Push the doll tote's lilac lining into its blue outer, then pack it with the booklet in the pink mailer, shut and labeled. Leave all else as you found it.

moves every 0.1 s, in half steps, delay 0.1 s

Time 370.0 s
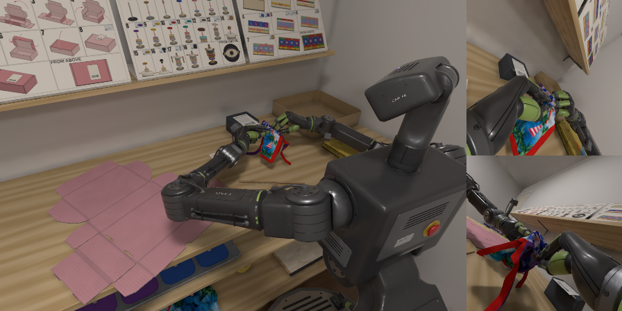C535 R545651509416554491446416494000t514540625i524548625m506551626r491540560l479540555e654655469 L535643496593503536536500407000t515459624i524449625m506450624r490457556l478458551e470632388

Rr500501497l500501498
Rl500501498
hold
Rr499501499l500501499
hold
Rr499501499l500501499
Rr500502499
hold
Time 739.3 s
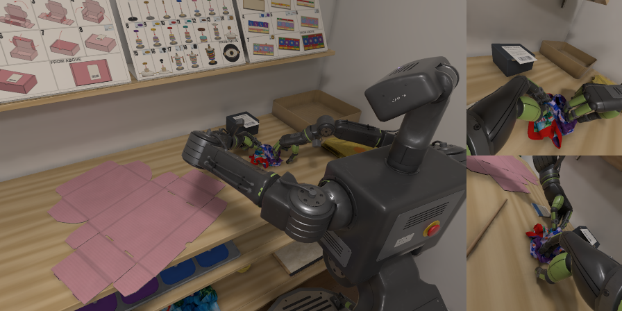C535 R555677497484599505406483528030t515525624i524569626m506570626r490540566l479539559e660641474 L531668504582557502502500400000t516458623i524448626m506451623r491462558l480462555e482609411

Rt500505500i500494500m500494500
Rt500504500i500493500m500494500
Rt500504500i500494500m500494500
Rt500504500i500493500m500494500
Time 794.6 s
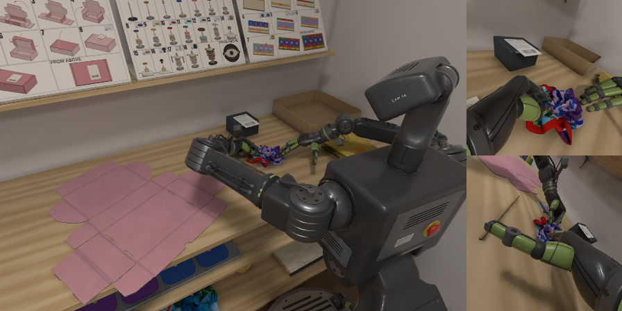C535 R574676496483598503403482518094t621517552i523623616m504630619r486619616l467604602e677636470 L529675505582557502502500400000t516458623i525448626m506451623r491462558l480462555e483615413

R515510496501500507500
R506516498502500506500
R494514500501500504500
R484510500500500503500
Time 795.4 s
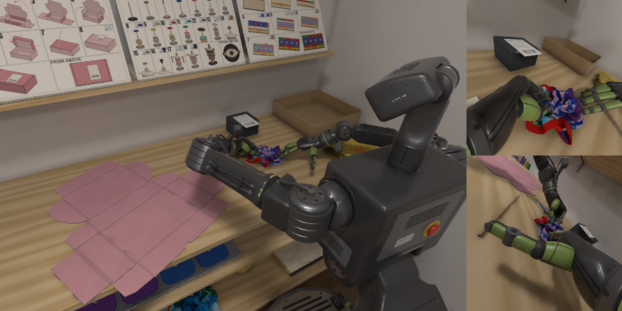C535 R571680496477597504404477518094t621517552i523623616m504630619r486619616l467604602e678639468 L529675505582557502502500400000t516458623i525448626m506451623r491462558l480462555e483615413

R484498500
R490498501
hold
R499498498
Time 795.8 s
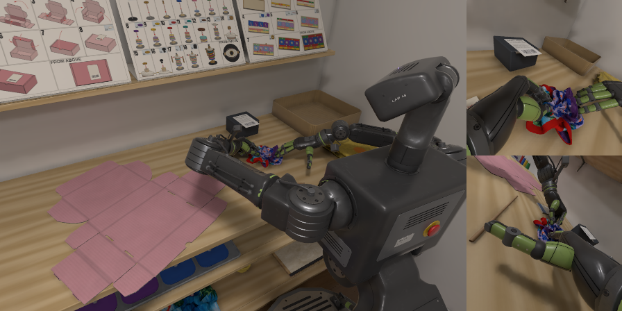C535 R568680497477597504405477518094t621517552i523623616m504630619r486619616l467604602e674640469 L529675505582557502502500400000t516458623i525448626m506451623r491462558l480462555e483615413

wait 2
R499498498
R494498500
R489498499 L500496500
R484498500500502500500
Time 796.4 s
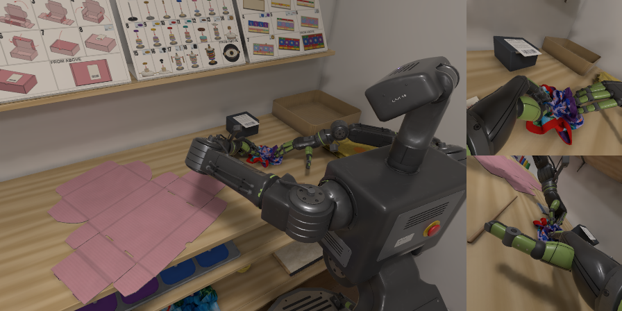C535 R567680497477597504405476518094t621517552i523623616m504630619r486619616l467604602e674640470 L529675505582557502502500400000t516458623i525448626m506451623r491462558l480462555e483615413

R483498499500504497500
R482498497 L502496499
R482498500500502500500 L500494500
R483498501500502500500 L500494500
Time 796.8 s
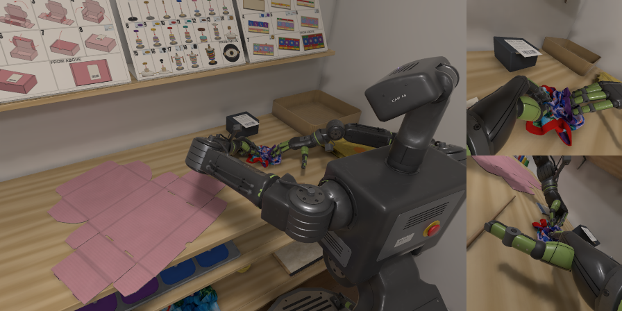C535 R563680497478597505405478520094t621517552i523623616m504630619r486619616l467604602e670641471 L529675506582557502502500400000t516458623i525448626m506451623r491462558l480462555e483615413

R484500500 L500494500500502500500
R486502499500502497500 L503492500
R487502500 L503492500500502500500
R487502500500502500500 L500490500500502500500
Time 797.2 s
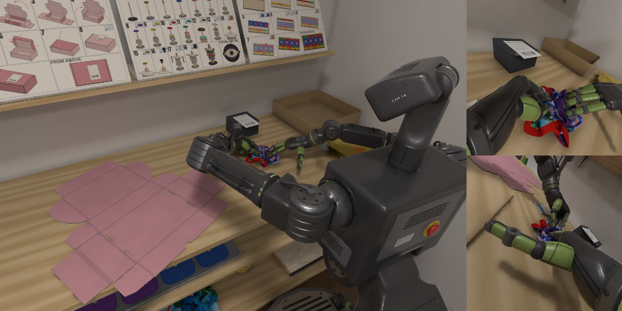C535 R560681498479598505405479522094t621517552i523623616m504630619r486619616l467604602e667642472 L529674506582557501501500400000t516458623i525448626m506451623r491462558l480462555e484615414

R489504499500502500500 L500490500500504500500
R492504499 L501490502
R494502500
R494500500499502498500 L502494499
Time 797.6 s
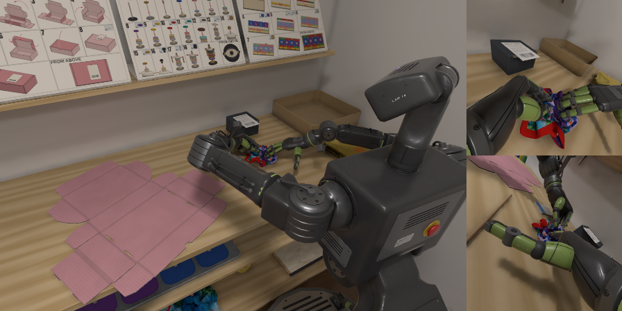C535 R558682498479598505405479522094t621517552i523623616m504630619r486619616l467604602e664643473 L529672506582557499499500400000t516458623i525448626m506451623r491462558l480462555e484614415

L500496497
hold
L499498498500502500500
hold
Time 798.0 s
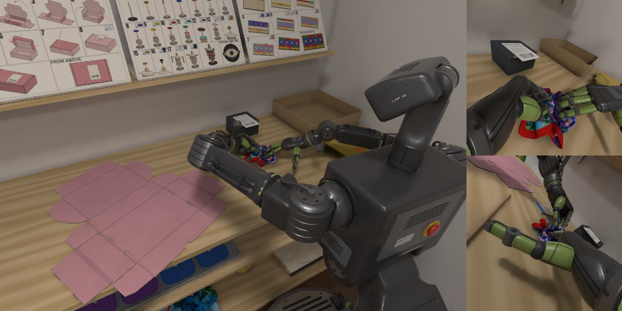C535 R557682498480598505405479523094t621517552i523623616m504630619r486619616l467604602e663643473 L529672506582557499499500400000t516458623i525448626m506451623r491462558l480462555e485614415

L502498499
hold
R500500497
hold
R499502498501500502500
R499504498503500503500 L500494500
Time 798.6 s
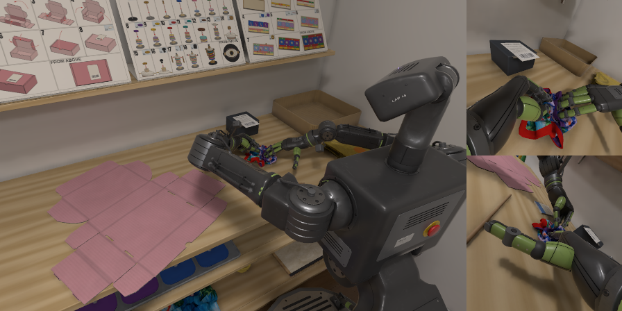C535 R557682498480598505405479523094t621517552i523623616m504631619r486619616l467604602e663643472 L529672506582557499499500400000t516458623i525448626m506451623r491462558l480462555e485614415

R498508501501500504500 L500492500
R498510501501500507500 L500490500501500502500
R497508500501500507500 L503488500
R499506498502500506500 L503484500501502502500
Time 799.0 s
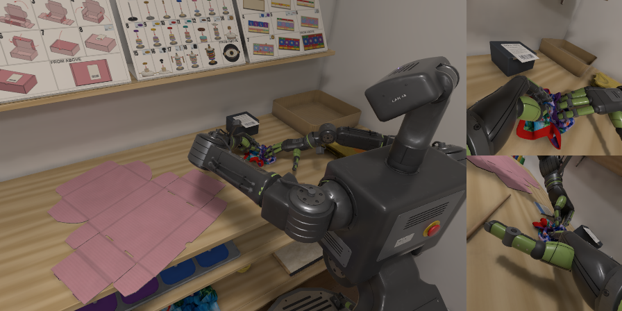C535 R557684498476597506406475523094t621517552i523623616m504631619r486619616l467604602e664645471 L529671507582558499499500400000t516458623i525448626m506451623r491462558l480462555e485613415

R500506500502500506500 L506482500500502503500
R499506498502500506500 L506480500500502503500
R499504498502500506500 L506480500500504503500
R500504497501500504500 L508482501500504503500
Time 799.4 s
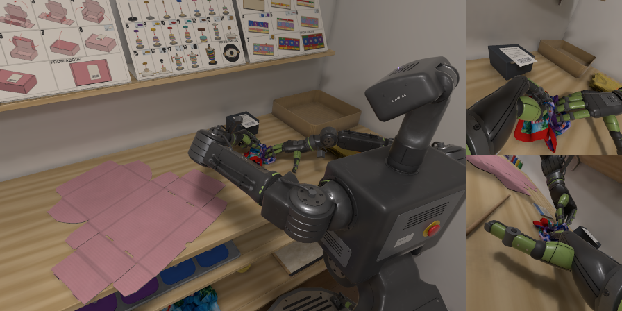C535 R556685498470595508408469522094t621517552i523623616m504631618r486619616l467604602e666647470 L530667507581559497497500400000t516458623i525448626m506451623r491462558l480462555e486610416

R502504499501500504500 L511484501500504503500
R500502500501500504500 L514488498
R499502498501500504500 L517492496501502504500
R499502498500500503500 L519496495501504504500
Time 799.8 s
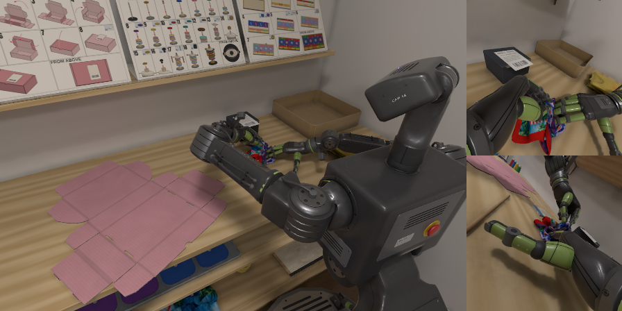C535 R556686499466594509409465522095t621517552i523623616m504631618r486619616l467604602e667648469 L532665507579561495494500400000t516458623i525448626m506451623r491462558l480462555e487607416

R499502498500500503500 L522496495501504504500
R499502498500500503500 L522496495501504504500
R500502497501500502500 L520496493
R500500497501500502500 L516496494501504502500
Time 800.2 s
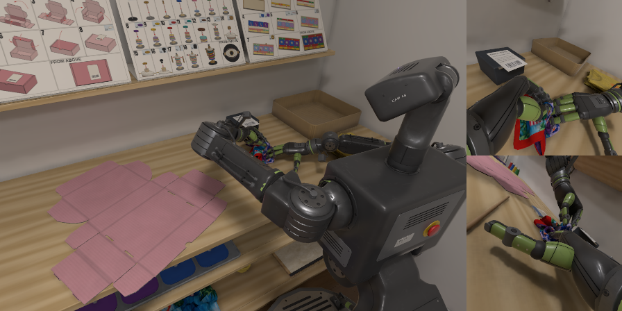C535 R556687499463593509410462522095t621517552i523623616m504631618r486620616l467604602e667649468 L537665507577564493492500400000t516458623i525448626m506451623r491462558l480462555e488605417

R499500498 L513496497
L509496498
hold
L500498497500500500500
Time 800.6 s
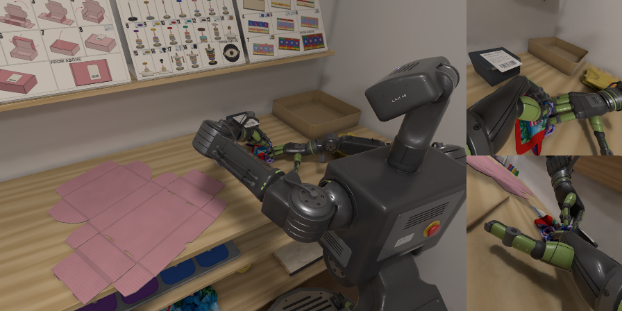C535 R556687499462592509410461522094t621517552i523623616m504631619r486619616l467604602e668649468 L539665506576564493490500400000t516458623i525448626m506451623r491462558l480462555e488605418

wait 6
Rt500509496i501505497m500505497r499505498l498503498
Rl497503498
Rt499508497l497503498
R499498498500500500500t499505499i501503498m500502499l498503498
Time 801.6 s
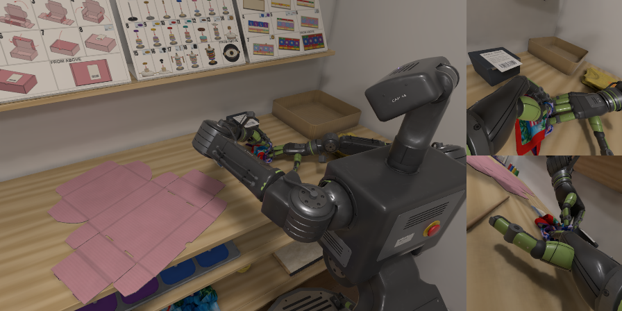C535 R556687499463592509410461522090t621526548i523626613m504635616r486624614l465605601e668649468 L539665506576564492490500400000t516458623i525448626m506451623r491462558l480462555e488605418

Rt499504499m500501500
Rl499503498
Rt500502498l499503498
Rl499503498
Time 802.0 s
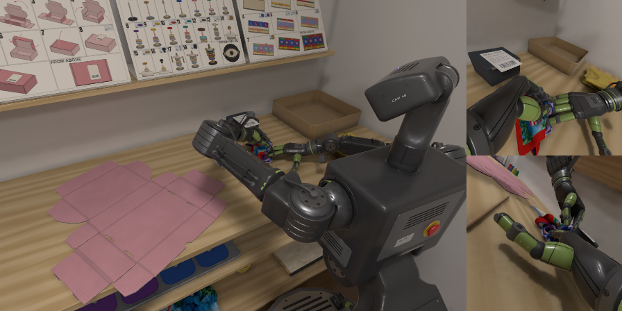C535 R555687499462592509410461522088t620530547i524629612m504636616r485624614l464608599e667649468 L539665506576564492490500400000t516458623i525448626m506451623r491462558l480462555e488605418

Rt500500498l499503498
Rt500499497l499503498
Rl499503497
Rt500501498l500503497
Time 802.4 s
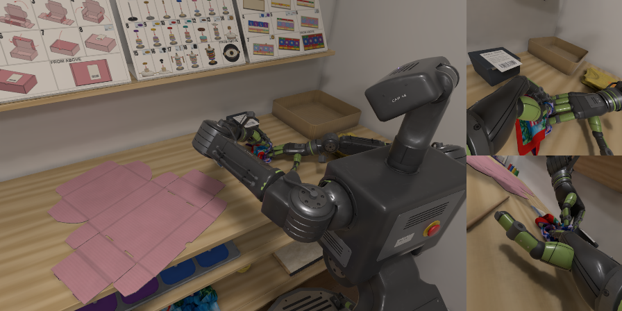C535 R555687499462592509410461522088t620530543i524629612m504636616r485624614l462612596e667649468 L539665506576564492490500400000t516458623i525448626m506451623r491462558l480462555e488605418

Rt500502499l500503497
Rt500502499l499505495
Rt500502498l499505495
Rl499505495
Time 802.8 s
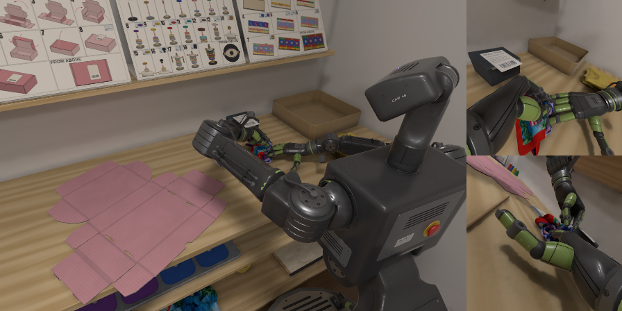C535 R555687499462592509410461522086t620532542i524629612m504636616r485624614l462618591e667649468 L539665506576564492490500400000t516458623i525448626m506451623r491462558l480462555e488605417

Rt500501498l499504496
R499496498501500502500t500501498
R496496498 L502496499
R494498500500500503500t500501498
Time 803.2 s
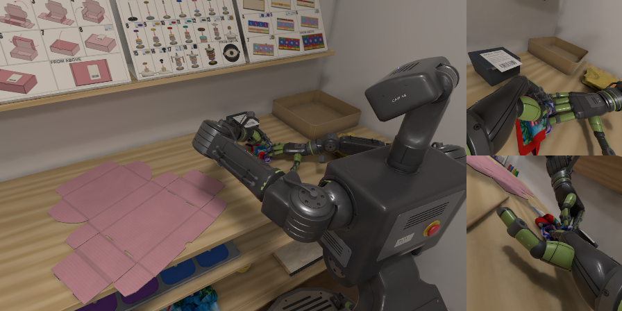C535 R555687499462592510411461522084t620533540i524629612m504636616r485624614l461622587e668649468 L539665506576564492490500400000t516458623i525448626m506451623r491462558l480462555e488605417

R490498501 L500496497
R490498501501500502500t500501498 L500496497
R488498502 L500494497
R486498502 L503494497
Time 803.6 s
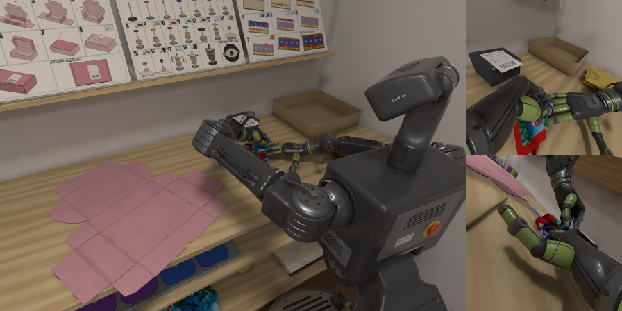C535 R553687499460591510411459522083t620534537i524629612m504636616r485624614l461622587e666650468 L539664506576564493490500400000t516458623i525448626m506451623r491462558l480462555e488605417

R486498502
R487498500501500502500 L503496497
R487498500 L505496496
R490496501
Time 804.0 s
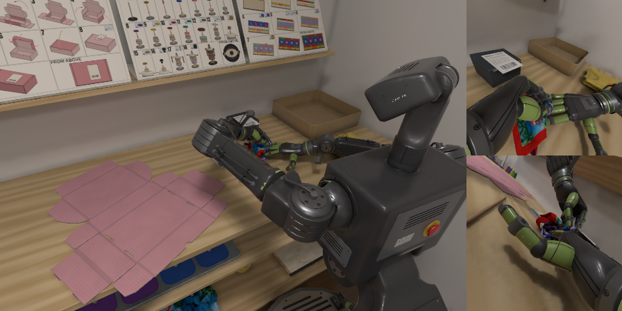C535 R551688500459591510412458522082t620535537i524629612m504635617r485624614l461622587e664651468 L538663506576564493490500400000t516458623i525448626m506451623r491462558l480462555e488604417

R493496501
hold
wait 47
R500496497
R502496496 L506500495498500501500
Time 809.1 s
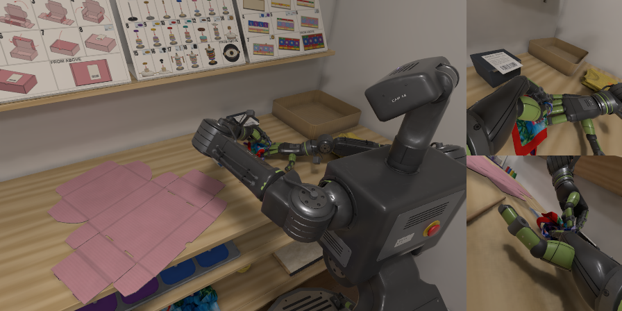C535 R550688500459591511412458521082t620535537i524629612m504635617r485625614l461622587e663651468 L538663506576564493490500400000t516458623i525448626m506451623r491462558l480462555e488604417

R506496495 L505500496500500503500
R510494494 L503500497501502504500
R515496493 L503500497501502504500
R516496491499500498500 L500500497501500504500
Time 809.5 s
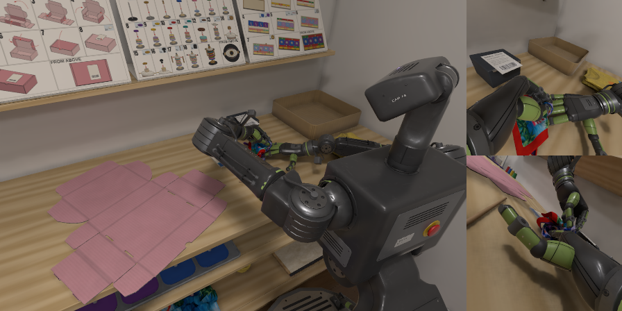C535 R551687499459591510412458522082t620535537i524629612m504635617r485625614l461622587e664651468 L539663506575566493490500401000t516458623i525448626m506451623r491462558l480462555e488603417

R516498491 L499500498500500506500
R514498491499498498500 L499498498500500506500
R514498491 L500498500501500504500
R514498491500500497500 L500498500501500504500
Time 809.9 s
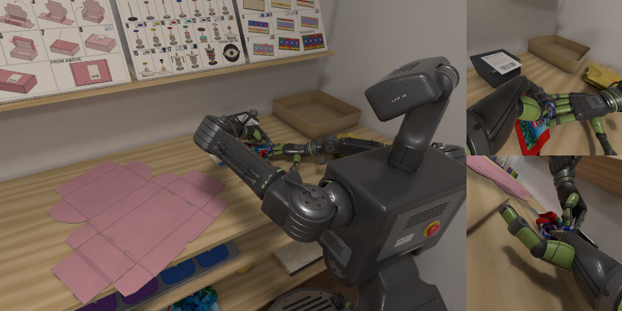C535 R554687498460591509411459521083t620535537i524629612m504636616r485625614l461622587e668650467 L539664506572569492490500401000t516458623i525448626m506451623r491462558l480462555e489601418

R510498494
R507498496 L500498497501500502500
R503498497
hold
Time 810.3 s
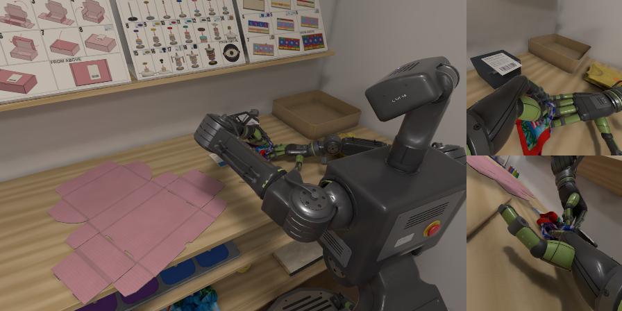C535 R557687497461592509411460521083t620535537i524629612m504636616r485625614l461622587e670650467 L539664506571570493490500401000t516458623i525448626m506451623r491462558l480462555e489601418

hold
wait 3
Ri501504497m500510493r499510493l502495505
Rr498510493l502496505
Ri501504497m500509492r498509493l502496504
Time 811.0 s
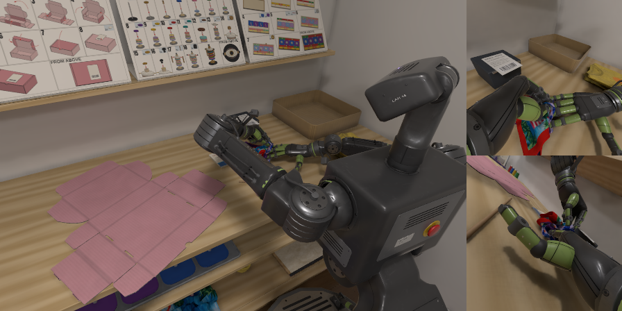C535 R557687497461592509411460521088t620535537i525632609m504644611r484632609l462618591e670650467 L539664506571570493490500401000t516458623i525448626m506451623r491462558l480462555e489601418

Ri501504497m500507494r498509492l501498502
Ri501504497r499508493
Ri501503497m500504497
Ri500503497m500502498r500502498
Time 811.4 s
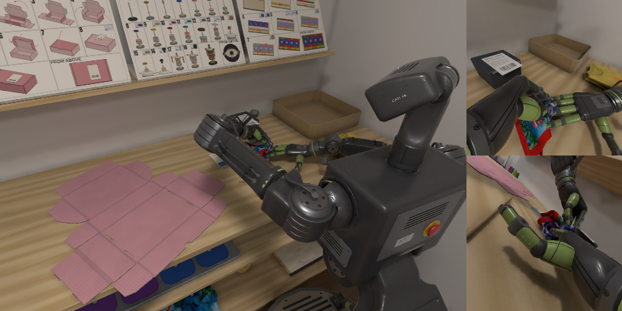C535 R557687497461592509411460521093t620535537i526635606m504650605r483642601l463616593e670650467 L539664506571570493490500401000t516458623i525448626m506451623r491462558l480462555e489601418

Ri500503496
Ri500503496
Ri500504495
Ri501505494
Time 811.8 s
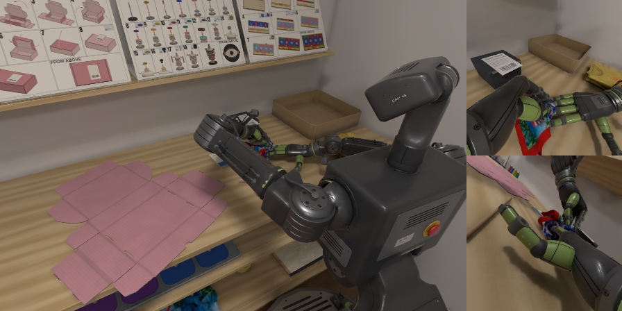C535 R557687497461592509411460521095t620535537i526639602m504651604r483642600l463616593e670650467 L539664506571570493490500401000t516458623i525448626m506451623r491462558l480462555e489601418

hold
hold
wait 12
R497498497
R494498500 L499496498500500503500
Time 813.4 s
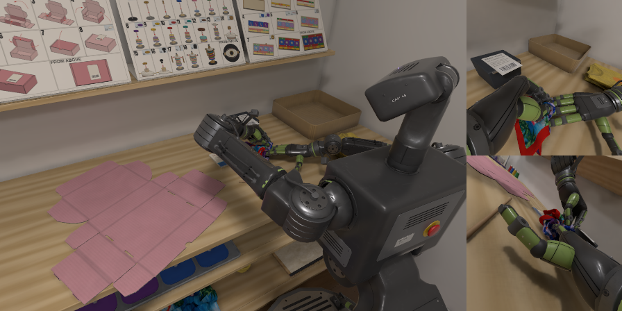C535 R557687497461592509411460521096t620535537i527643596m504651604r483642600l463616593e670650467 L539664506571570493490500401000t516458623i525448626m506451623r491462558l480462555e489601418

R490498501501500502500
R486496499501500504500 L500494497500500503500
R485498497 L502494496501500504500
R483498499501500504500 L502492496
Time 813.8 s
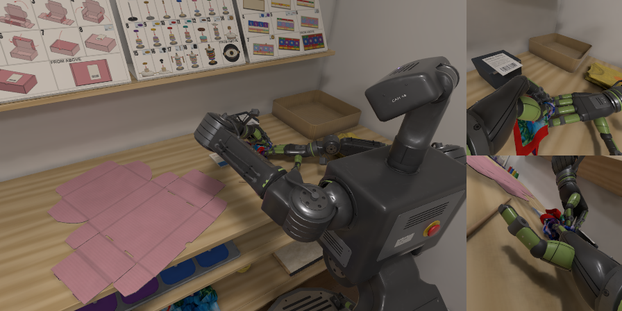C535 R554687497459591510412458521096t620535537i527643596m504651604r483642600l463616593e667651467 L538664506569572493490500401000t516458623i525448626m506451623r491462558l480462555e490599418

R484498500e487500506 L500494497500500503500
R486496502 L500494497501500504500
R483494501501500502500 L502494499501502504500
R484496500 L500494497501502504500
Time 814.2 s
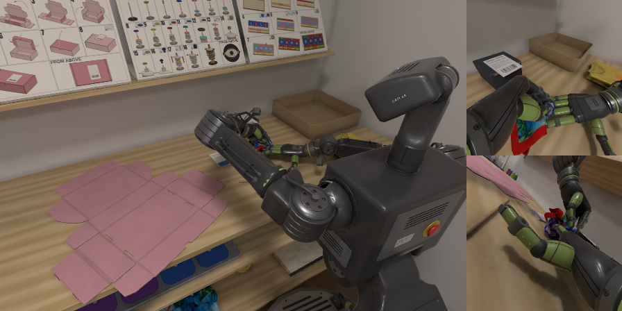C535 R551687497458590510412457521096t620535537i527643596m504652604r483642600l463616593e665651468 L538663506567574493490500401000t516458623i525448626m506451623r491462558l480462555e490597418

R484496500501500502500 L502494496501502504500
R486494502 L503494497501502504500
R490494501500500503500 L503496497
R493496498 L502496496500500503500
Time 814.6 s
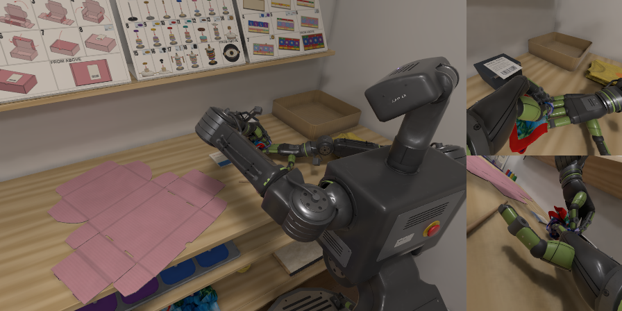C535 R548687498457590511413455521096t620535537i527643596m504651604r483642600l463616593e662652468 L538662506564576493488500401000t516458623i525448626m506451623r491462558l480462555e491595418

hold
R499496498
L503500497
hold
hold
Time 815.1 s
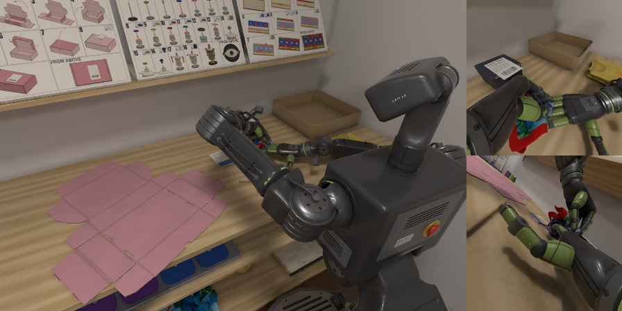C535 R547687498456589510413455521096t620535537i527643596m504651604r483642600l463616593e662652468 L538662506564577493489500401000t516458623i525448626m506451623r491462558l480462555e491594418

R504498499
R510498497500500497500 L503502497500500497500
R517498496499500496500 L500504497
R523498493499500496500 L497504497500498497500
R528500492 L499504498499498496500
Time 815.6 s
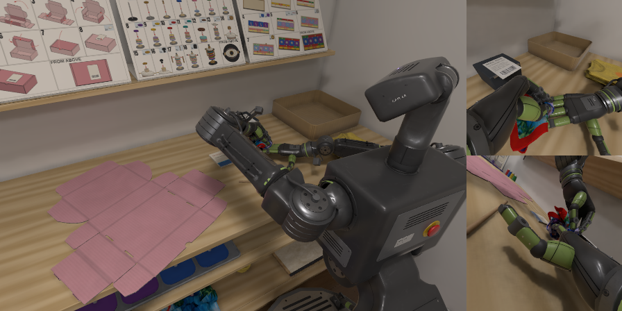C535 R549687498457590510413456521096t620535537i527643596m505651604r483642600l463616593e664652468 L539662506564576492488500401000t516458623i525448626m506451623r491462558l480462555e491595418

R530502493499500496500 L499504498499498496500
R532500491499500496500 L499502498502498496500
R533498493499500496500 L499504498502500496500
R534496490498502494500 L496504498
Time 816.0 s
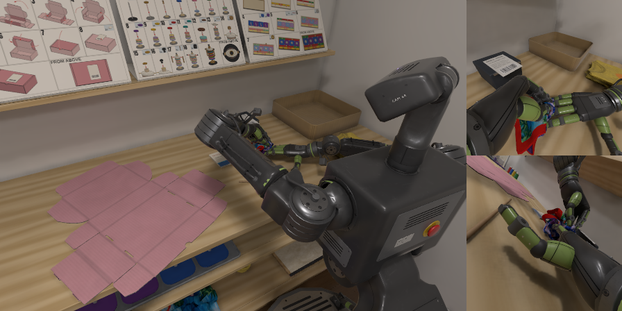C535 R556687496460591510411459521096t620535537i527643596m504652604r483642600l463616593e669650467 L538664506567574493490500401000t516458623i525448626m506451623r491462558l480462555e490597418

R535492486498502491500 L494506500
R538490486498502491500 L494506500
R538490486498502491500 L496506498500502503500
R537490485498502491500 L496506498
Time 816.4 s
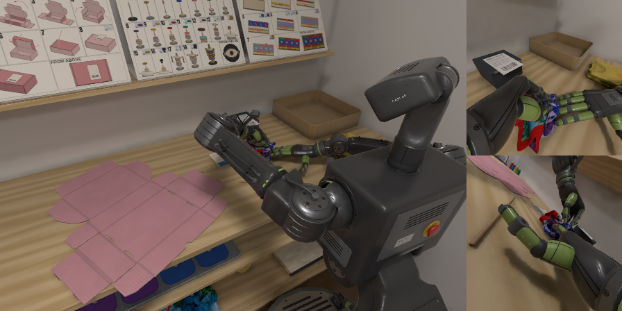C535 R564686494465593509410464523096t620535537i527643596m504652604r483642600l463616593e676647465 L537665506568573493489500401000t516458623i525448626m506451623r491462558l480462555e490600418

R535490486499502493500 L494506500
R525492489499502496500 L496504498
R515496493497502497500 L497500497
R507496496 L499500498
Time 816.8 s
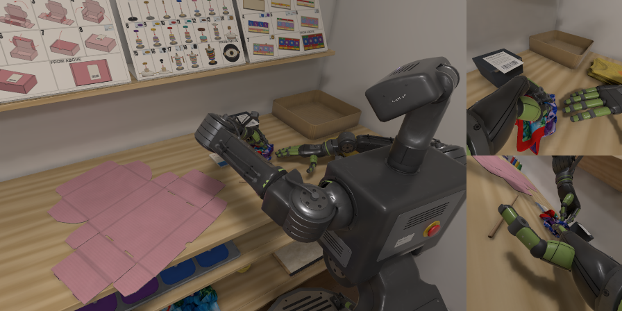C535 R571685492470595509408469525096t620535537i527643596m504652604r483642600l463616593e681644464 L537667506567574492489500401000t516458623i525448626m506451623r491462558l480462555e490601418

hold
hold
hold
R494498500 L500496497
R486498502500498497500 L500494497
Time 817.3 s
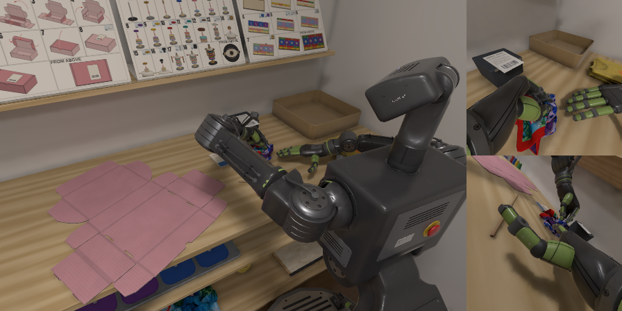C535 R572685492470595508408469526096t620535537i527643596m504652604r483642600l463616593e682644463 L536667506567574492489500401000t516458623i525448626m506451623r491462558l480462555e490601418

R475498505499498496500 L499492498
R466496510499498496500 L499492498
R462496511499496496500 L499492498
R462496511500496494500
